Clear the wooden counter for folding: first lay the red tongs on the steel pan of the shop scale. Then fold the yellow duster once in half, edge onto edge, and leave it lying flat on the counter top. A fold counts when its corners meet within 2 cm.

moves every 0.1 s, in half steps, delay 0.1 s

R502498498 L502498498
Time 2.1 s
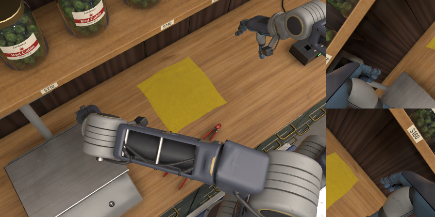C563 R563688397500600500443500582081t513490603i518589604m503590605r489590602e622633308 L462687331500600500557500418081t513510603i518411604m503411605r489410602e550631281

hold
R500498498
L500498498
Rt500503501i500497501m500496500r500497500 L502498498t500497501i500503501m500504500r500504500
Rt500512501i500488501m500488500r500488500 L520500500500498500500t500496501i500505501m500505500r500505500e513500484
Rm500488500r500488500 L542502505500496500500t500495501m500505500r500505500
Rt500512500i500489500m500488500r500489500 L565506512500492500500m500501500r500503500
Rt500510500i500490500m500488500r500488500 L585508514500488500500t500490502i500504501m500502500r500502500
Rt500512500i500489500m500488500r500488500 L595508516500490500500t500497500i500502500m500501500
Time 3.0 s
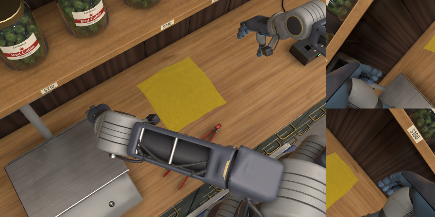C563 R563688397500600500443500582062t513502605i518576606m503576605r490577602e622633308 L470688332500600500560500420077t513505605i518416605m503416605r490416602e556631276

Rt500506500i500493500m500493500r500493500 L595508516500490500500t500493501i500504501m500503500
Rt500508499i500498499m500499499r500496500 L594508518500488500500t500489501i500507501m500504500
Rt500501500i500497500m500497500r500498500 L594508518500488500500t500504499i500498499m500501500e564520468
Rt500503500i500497500r500497500 L595508516500490500500i500496499m500499500e552522458
Rt501510499i500493500m500496500 L595508516500490500500e544524456
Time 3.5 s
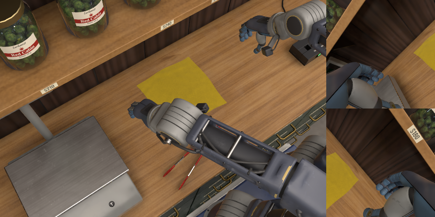C563 R563688397500600500443500582039t513514604i518566605m503566605r490565602e622633308 L496691337500600500568500427062t513495606i518422606m503419605r490417602e576635267

Rt500502500i500498500m500498500 L595508516500488498500e537522459
L592508517500488498500e525520458
L583506515502490500500e518516465
Ri500501500 L573506513500492500500e514514474
L557504510500494498500e504508482
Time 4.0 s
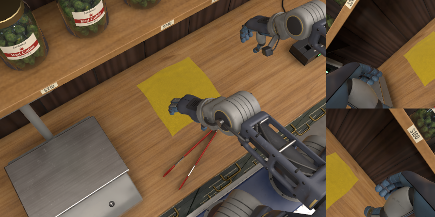C563 R563688397500600500443500582033t513517604i518562605m503562605r490563602e622633308 L521693342499600500575501434073t513503604i518417605m503418605r490417602e585641256

L540502506500496498500e502506488
L522500503e503502495
L508500500
hold
hold
